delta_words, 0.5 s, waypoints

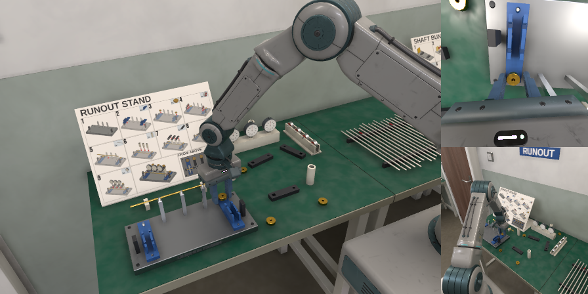R -33 625 697, 0 100 1, -86 0 -52, 34. Base. Camera 668, -3 55 84, 100 6 0

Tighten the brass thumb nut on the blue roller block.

R right 1 ccw 69 B500500500
